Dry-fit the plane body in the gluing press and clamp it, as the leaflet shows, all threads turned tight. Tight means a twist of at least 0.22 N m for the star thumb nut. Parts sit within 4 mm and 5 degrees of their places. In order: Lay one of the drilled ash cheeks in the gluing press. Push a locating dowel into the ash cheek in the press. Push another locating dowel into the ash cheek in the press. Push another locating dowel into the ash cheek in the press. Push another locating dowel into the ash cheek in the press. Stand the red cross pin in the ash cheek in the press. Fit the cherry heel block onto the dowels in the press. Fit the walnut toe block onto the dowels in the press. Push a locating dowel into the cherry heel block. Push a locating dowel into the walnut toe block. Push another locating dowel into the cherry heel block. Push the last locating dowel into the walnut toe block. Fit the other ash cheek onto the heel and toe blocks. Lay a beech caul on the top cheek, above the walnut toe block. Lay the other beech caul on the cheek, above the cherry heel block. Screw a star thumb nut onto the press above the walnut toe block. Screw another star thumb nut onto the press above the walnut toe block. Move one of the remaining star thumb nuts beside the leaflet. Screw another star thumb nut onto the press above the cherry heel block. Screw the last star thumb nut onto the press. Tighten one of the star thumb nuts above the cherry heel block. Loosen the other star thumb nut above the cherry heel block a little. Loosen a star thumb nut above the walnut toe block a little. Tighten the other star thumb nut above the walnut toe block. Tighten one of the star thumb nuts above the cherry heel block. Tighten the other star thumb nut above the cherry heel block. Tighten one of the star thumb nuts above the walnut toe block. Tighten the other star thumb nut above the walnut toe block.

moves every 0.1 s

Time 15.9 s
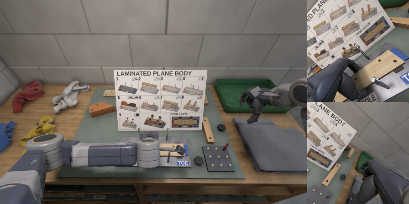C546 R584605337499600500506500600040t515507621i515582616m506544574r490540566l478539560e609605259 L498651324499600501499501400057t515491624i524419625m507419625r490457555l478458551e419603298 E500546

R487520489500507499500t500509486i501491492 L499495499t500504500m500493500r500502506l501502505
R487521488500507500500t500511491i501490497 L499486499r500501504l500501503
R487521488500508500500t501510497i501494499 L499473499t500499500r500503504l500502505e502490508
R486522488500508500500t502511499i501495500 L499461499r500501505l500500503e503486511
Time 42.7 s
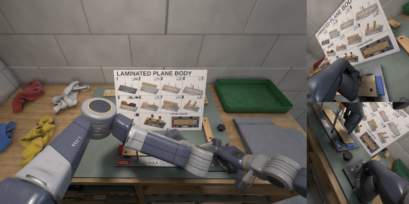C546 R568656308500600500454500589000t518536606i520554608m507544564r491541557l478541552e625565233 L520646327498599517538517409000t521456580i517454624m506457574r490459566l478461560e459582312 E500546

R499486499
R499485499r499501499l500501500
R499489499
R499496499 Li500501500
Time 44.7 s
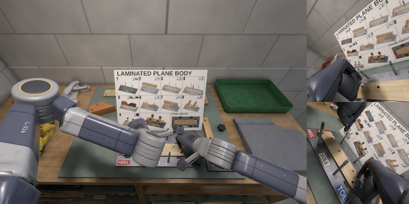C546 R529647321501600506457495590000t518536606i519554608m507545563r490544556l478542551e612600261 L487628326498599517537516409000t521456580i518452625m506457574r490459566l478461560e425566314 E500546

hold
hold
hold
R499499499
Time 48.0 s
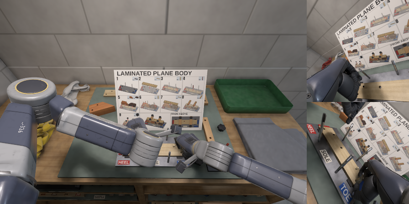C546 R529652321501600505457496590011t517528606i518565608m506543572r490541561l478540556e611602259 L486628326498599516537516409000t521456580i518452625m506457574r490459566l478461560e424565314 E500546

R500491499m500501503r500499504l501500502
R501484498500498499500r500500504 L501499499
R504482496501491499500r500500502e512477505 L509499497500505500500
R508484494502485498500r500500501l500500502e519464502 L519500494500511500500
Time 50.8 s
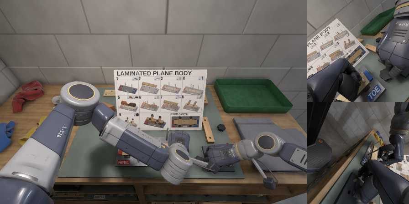C546 R558654308498598521400500492006t517531606i518562608m506544574r490540566l478539560e624571246 L528642320508598515475517405000t521456580i518452625m506457574r490459566l478461560e449571316 E500546

R500507499i501495500 L499508499e500503500
Rt500501500i500495500 L498507498e501505499
R499500499t500502500i500495500 L498506497e499504500
Rt500503500i500495500 L497509497499500500500e500505499
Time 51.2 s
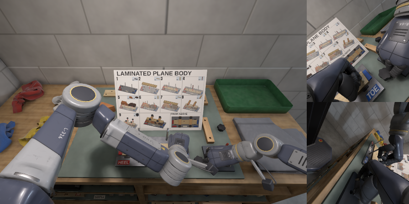C546 R558656308498598521400500492000t517534606i519556608m507544574r490540566l478539560e624572246 L528645320509598516475518405000t521456580i517451625m506457574r490459566l478461560e449572316 E500546

Rt501504500i501495500 L497510498e500505499
R499500500t500500499i500499499 L496513498i500502499e500506499
Rt501502498i501497497m500500498r500500498l501500499 L496515498e500507499
Rt501505497i501495496m500500497r500500497l501500497 L496518497e501508499
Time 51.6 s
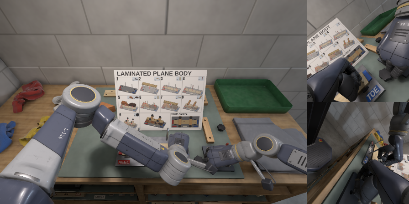C546 R558656309499598521400500492000t518535606i519554608m507544573r490540565l479539559e624572247 L528645321510598517475519405000t521456580i517453624m506457574r490459566l478461560e449573317 E500546

Rm500500497r500500497 L495520497i499500500
Rt500506498i501494497m500500497r500500497l501500497 L495520496i499498501
Rm500500497r500500497 Li499498501
Rm500500497r500500497l500500498
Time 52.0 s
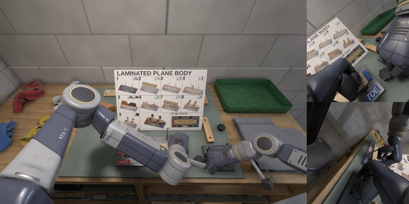C546 R558656309498598521400500492000t517536606i519554608m507544569r490540561l479540555e625572247 L528646321510598517475519405000t521456580i518455624m506457574r490459566l478461560e449573317 E500546

Ri501493497m500500497r500500497l500500498 L496516496i499497501
L497510495
Rm500500497r500501497l500501498 L498503495i499497501
L499502497i499497501
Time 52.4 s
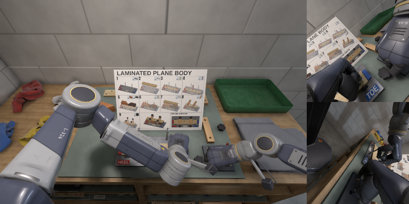C546 R558655309498598521400500492000t517536606i519554608m507544566r490541558l479540553e624572246 L528645320509598515475517405000t521456580i517452625m506457574r490459566l478461560e449572316 E500546

Rm500500497l500501498
Rm500501498r499501499
hold
R500499499
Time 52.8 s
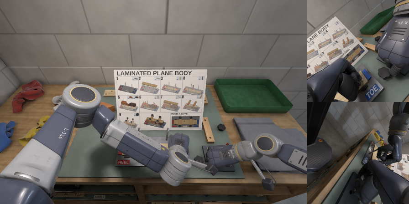C546 R558655308498598521400500492000t517536606i519554609m507545563r490541557l478541551e624572246 L528645320509598515475517405000t521456580i517451625m506457574r490459566l478461560e449573316 E500546

R500495499m500500499r500501499l500501499
R499491499
R499487499
R500485499
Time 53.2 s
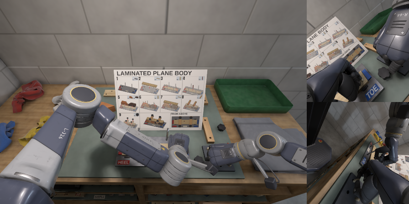C546 R558651308499598521400500492000t517536606i519554608m507545562r490542556l478542551e625570245 L528645320509598515475517405000t521456580i517451625m506457574r490459566l478461560e449573316 E500546

R499489500
Li499500500
hold
R499500499
R499499499t501506497i501492495r500501500 L498501498
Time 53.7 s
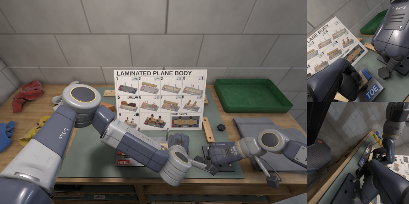C546 R558649309499598521400500492000t517536606i519554608m507545562r490542556l478542551e625569245 L528645320509598515475517405000t521456580i517452625m506457574r490459566l478461560e449573316 E500546

R495494500t501509495i502490493m500500501 L498494498
R490489502t502510495 L497484499i500501500e497487502
R480486504t502511495i503489493 L493473500e493482502
R471484506499500501500i501488493e498489527 L486468499e484480502
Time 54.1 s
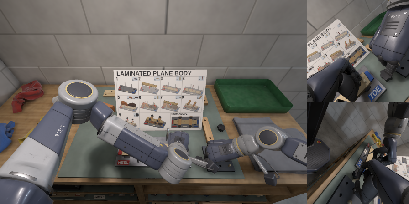C546 R555647309499598521400500493000t517536606i521553608m507545563r490543556l478542551e625566248 L527641319509599515474516405000t521456580i517452625m506457574r490459566l478461560e447568316 E500546

R462481509499501501500e495487536 L476473499e474483501
R456479511e492486542 L467482500e467483499
R453478511500501501500e487484546 L458492500e460486497
R453478512e483485546 L452499500e453492493
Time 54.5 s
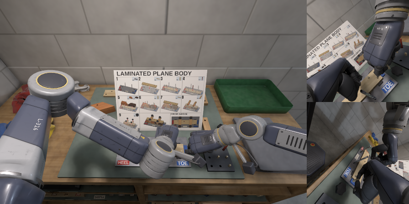C546 R539638314498598520400499493000t517536606i519553608m507545563r490543556l478542551e621559266 L516631319509599515474517405000t521456580i517452624m506457574r490459566l478461560e433561316 E500546

R451481511499501501500e478485548 L450502499e450493487
R450485511e472486549 L450502499e449488483
R449491512500501501500e467489548 L450503500e448488477
R448497512500501502500e462493546 L449504500e448487471
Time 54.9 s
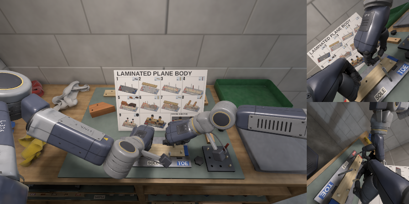C546 R515631320497598519400498495000t517536606i519553608m507545563r490543556l478542551e609553287 L492632320509598515475517405000t521456580i517452625m506457574r490459566l478461560e411557308 E500546

R449504511499501502500e458497543 L449505499e451484466
R450509511e456501539 L450505499e455484461
R450513510500501501500e454507534 L451506499e456485456
R452515509500501502500e455510529 L452507499e461485453
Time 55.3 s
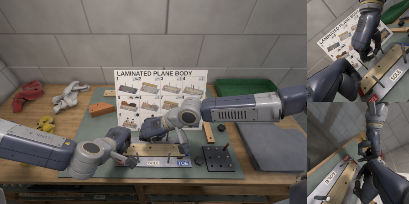C546 R493634325495598517400496496000t517536606i519553608m507545563r490543556l478542551e590553305 L470634320509599515474517405000t521456580i517452625m506457574r490459566l478461560e390550291 E500546

R458514508500501502500e460511522 L455506500e470484455
R466513507500501501500e466512516 L461505500e478487460
R476516505e475514511 L470504499e485492468
R485518503e483515507 L478503499e490494477
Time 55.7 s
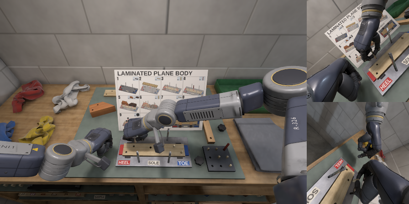C546 R477641329494598516400495497000t517536606i519553608m507545563r490543556l478542551e575557313 L453637320509599515474517405000t521456580i517452625m506457574r490459566l478461560e380545273 E500546

R494517501500500501500e490514503 L489502499e496497489
R499515499
R501509499 L501499500
hold
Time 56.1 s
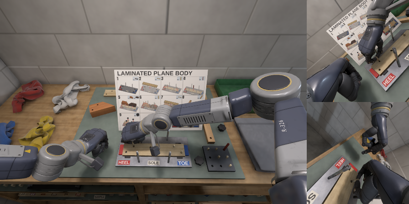C546 R475647329494598516400494497000t517536606i519553608m507545563r490543556l478542551e572562314 L450638320509599515474516405000t521456580i517452625m506457574r490459566l478461560e378544270 E500546

hold
hold
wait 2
R502499499 L502500499
R503499499 L503500499
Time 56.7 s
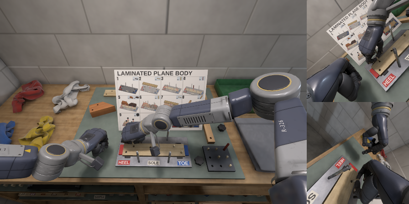C546 R475647329494598516400494497000t517536606i519553608m507545563r490543556l478542551e572562314 L450637320509599515475516405000t521456580i517452625m506457574r490459566l478461560e379544270 E500546

hold
hold
hold
R500501497
R500503496501500501500
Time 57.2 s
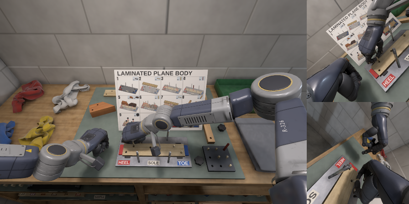C546 R476647329494598516400494497000t517536606i519553608m507545563r490543556l478542551e573562314 L450638320509599515474516405000t521456580i517452625m506457574r490459566l478461560e379544271 E500546

R500504497
R500504498
R501504499
R501503499
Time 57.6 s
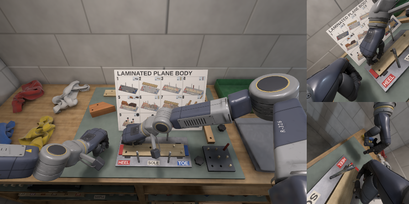C546 R475649329493598517400493497000t517536606i519553608m507545563r490543556l478542551e572563314 L450638320509599515475516405000t521456580i517452625m506457574r490459566l478461560e379544271 E500546

hold
hold
R500500498
hold
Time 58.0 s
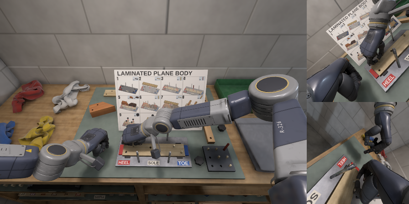C546 R475650329493598517400493497000t517536606i519553609m507545563r490543556l478542551e572563314 L450638320509599515475516405000t521456580i517452625m506457574r490459566l478461560e379544271 E500546

R501500498
R501501498
R501503498
R501505498
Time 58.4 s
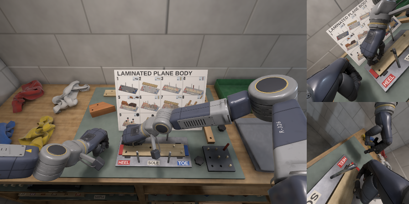C546 R475650329493598517400493497000t517536606i519553609m507545563r490543556l478542551e572563314 L450638320509599515475516405000t521456580i517452625m506457574r490459566l478461560e379544271 E500546

R501505499
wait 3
R501499499
hold
R500500499
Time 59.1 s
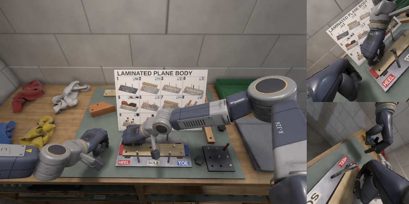C546 R475651328493598517400493497000t517536606i519553609m507545563r490543556l478542551e572564314 L450638320509599515475516405000t521456580i517452625m506457574r490459566l478461560e379544271 E500546

hold
Rt501507497i501493495
Rt500501499i500499499
Rt500499500i500501500
Rt500497500i500502500
Rt500496501i499503500
Rt500494500i499508499m500500502r500499501l500499501
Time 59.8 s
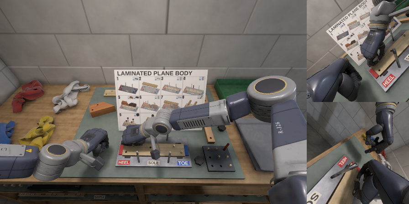C546 R475651329493598517400493497004t517532607i518556608m507545563r490543556l478542551e572564314 L450638320509599515475516405000t521456580i517452625m506457574r490459566l478461560e379544271 E500546

Rt500493501i499511500m500499505r500500503
Rt500498500i499508500m500500506r500499504l501498505
Rm499500506r500498507l501499504
Rm499500505l501499506
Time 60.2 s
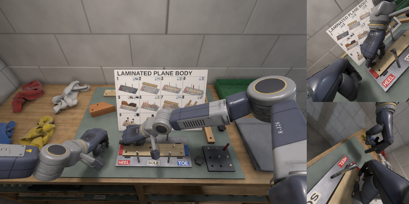C546 R475651329493598517400493497012t517528607i517566608m506544571r490541562l479540555e572564314 L450638320509599515475516405000t521456580i517452625m506457574r490459566l478461560e379544271 E500546

R501496499m500499504r500499505
R501488498m500500502r500500502l500499503
R501485498m500500502r500500501 Le497504497
R501491498m500500501l500500501 Le492514489
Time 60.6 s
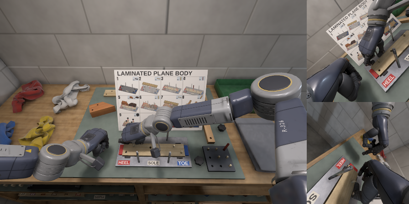C546 R475647328493598517400493497012t517528607i517566608m506544574r490540565l478539559e573562313 L450638320509599515474516405000t521456580i517452625m506457574r490459566l478461560e378545270 E500546

Le489524482
Le488529478
Le490531477
Le493530479
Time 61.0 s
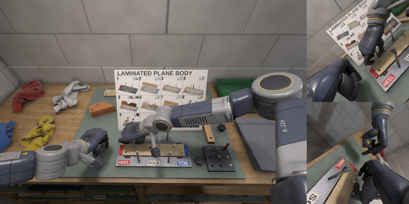C546 R475647328493598517400493497012t517528607i517566608m506544574r490540566l478539559e573561313 L450637320509599515475516405000t521456580i517452625m506457574r490459566l478461560e373556261 E500546

Le495532478
Le497535476
Le500535477
Le503535478
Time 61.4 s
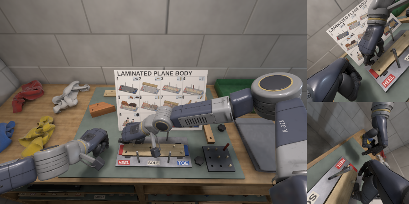C546 R475647328493598517400493497012t517528607i517566608m506544574r490540566l478539559e573562314 L450638320509599515475516405000t521456580i517452625m506457574r490459566l478461560e372571250 E500546

Le506536478
Le509537478
Le512538478
Le515538479
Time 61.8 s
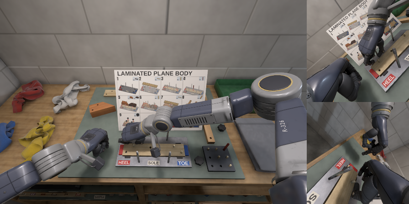C546 R475647328493598517400493497012t517528607i517566608m506544574r490540566l478539559e573562314 L450638320509599515475516405000t521456580i517452625m506457574r490459566l478461560e376588240 E500546

R503494498500501500500 L503500498e516534484
R507479498500503500500 L511502498500503500500e511522497
R513468499500505500500 L521504497500506500500
R523469499499509500500e519467490 L532506495500509500500
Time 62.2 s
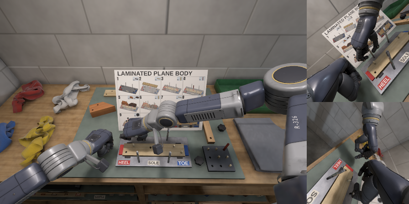C546 R479637329494598517400493503012t517528607i517566608m506544574r490540566l478539559e576555312 L456639319510599514469516406000t521456580i517452625m506457574r490459566l478461560e381598238 E500546

R534478498498513500500e523467486 L539508495500512500500
R544487498497517501500e531476481 L540508495500513500500
R550494498496520501500e541491476 L537506497500513500500
R552498498496521501500e545504472 L530503501500514500500
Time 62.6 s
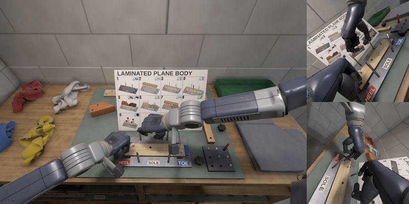C546 R499632328497599514405493530012t517528607i517566608m506544574r490540566l478539559e590545304 L473642318512599511451516414000t521456580i517452625m506457574r490459566l478461560e384603250 E500546

R551499498497521501500e546510468 L521499506500517500500
R551500498497521501500e541511465 L509494512500519500500
R551501497496522500500 L500491516500520500500
R550501497496522500500 L496490516500518499500
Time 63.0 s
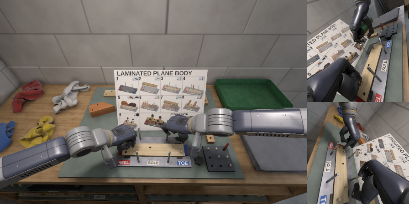C546 R521632327499600509420494559012t517528607i517566608m506544574r490540566l478539559e609549288 L476640324514599507429515432000t521456580i517452625m506457574r490459566l478461560e380589266 E500546

R550501497497522501500 L496492514501514499500
R551501496497522501500e523503458 L497499508501508499500
R551503496496522500500 L499506502
R550506497496522500500 L499505499500501500500
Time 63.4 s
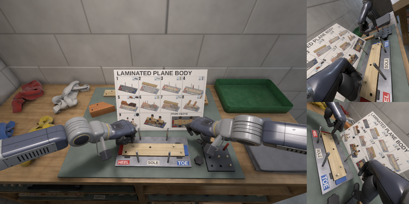C546 R543634326500600504444497583012t517528607i517566608m506544574r490540566l478539559e620551269 L475640327516599506422516440000t521456580i517452625m506457574r490459566l478461560e379577272 E500546

R546510497497521500500
R538518497497517500500 L500500499
R529526498498512500500
R518530499499508500500e503527490 Le500499501
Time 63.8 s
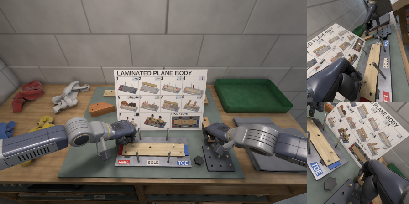C546 R559643325500600500465500594012t517528607i517566608m506544574r490540566l478539559e624559256 L475640327516599506422516440000t521456580i517452625m506457574r490459566l478461560e379577273 E500546

R508529499
R503523499500501500500
R500515499
R499506499
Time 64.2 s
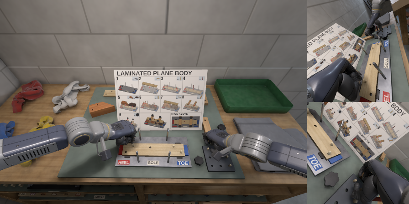C546 R560652325500600500466500594012t517528607i517566608m506544574r490540566l478539559e624568254 L475640327516599506422516440000t521456580i517452625m506457574r490459566l478461560e379577273 E500546

R500501499
hold
hold
R499503500t501505500i501494500 L500504499
R499507500500500499500 L500507499
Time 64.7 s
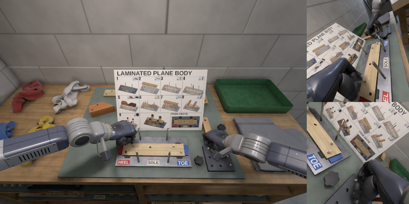C546 R560653326500600500466500594008t517531607i518563608m506544574r490540566l478539559e624569254 L475642327516599506422516440000t521456580i517452625m506457574r490459566l478461560e379577273 E500546

R499509500i500494500 L500508499
R499507499i501494500 L499508499
R500504499i501494500 L499508499
Rt500502499i501494499 L499507499
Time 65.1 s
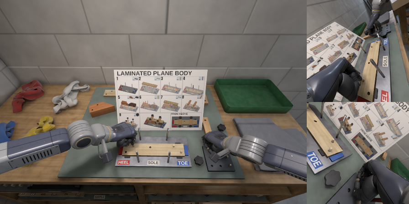C546 R560656326501600500466500594001t518534607i519556609m506544574r490540566l478539559e624572254 L475644327516598507422517440000t521456580i517452625m506457574r490459566l478461560e379579272 E500546

Rt500503500i501494499 L498509499499500500500
Rt500499499i500499499 L497511499
Rt500501499i500497498m500500499 L497512499
Rt500504497i500495496m500500497r500500497l501500497 L496515499
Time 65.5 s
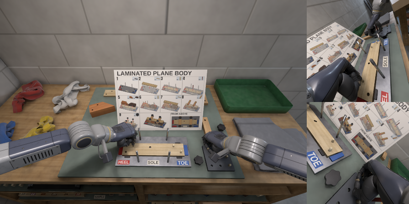C546 R560656326501600500466500594000t518534606i519554608m506544573r490540565l479539559e623573255 L475645328518598507422518440000t521456580i517453624m506457574r490459566l478461560e379580273 E500546

Rt501506497i501494497 L495517499
Rm500500497r500500497 L495519499
Rt500505498i501493496m500500497r500500497l501500498 L495520498
Rm500500497l501500498
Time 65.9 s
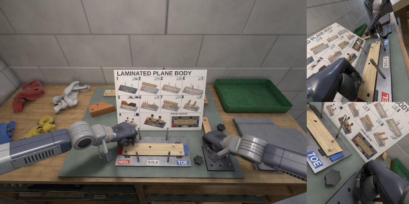C546 R560656326501600500466500594000t518535606i519554608m506544569r490540561l479539556e623573256 L475645329519598508422520440000t521456580i518454624m506457574r490459566l478461560e379580273 E500546

Rm500500497r500500497l500500498
Rm500500497r500500497l500500498 L494518498i500497501
Rm500500497l500500498 L495510497
L497504497
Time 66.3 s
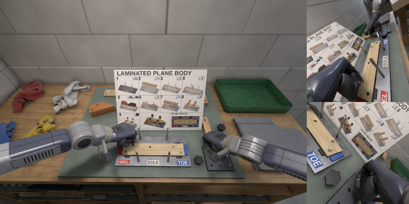C546 R560656326501600500466500594000t517535606i519554608m507544566r491540558l479539553e623573255 L475645328517598506422518440000t521456580i518452625m506457574r490459566l478461560e379580273 E500546

Rm500500497r499501498l500501498 L498503498
hold
Li499500500
Rt501505498m500501499r500502499l500501499
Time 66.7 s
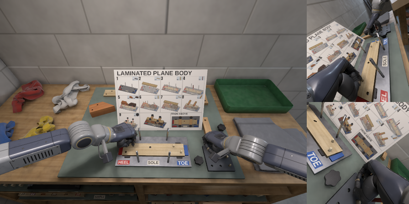C546 R560656326501600500466500594000t517535606i519554608m507544563r490541557l479540551e624572255 L475645327517598506422517440000t521456580i517452625m506457574r490459566l478461560e380580272 E500546

hold
R499495499
R499490499
R500486499
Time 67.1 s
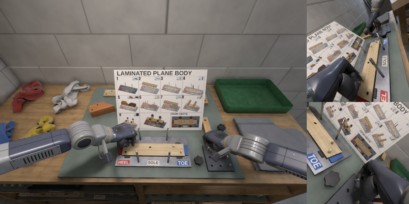C546 R560654326501600500466500594000t518535606i519554608m507545562r490542556l478541551e624571255 L475645327517598506422517440000t521456580i517452625m506457574r490459566l478461560e379580272 E500546

R500485499
R499490499
hold
hold
hold
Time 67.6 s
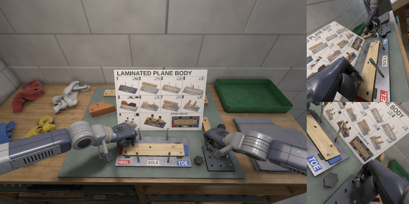C546 R560650326501600500466500594000t518535606i519554608m507545562r490542556l478541551e624567255 L475645327517598506422517440000t521456580i517452625m506457574r490459566l478461560e380580272 E500546

hold
hold
R499500500
hold
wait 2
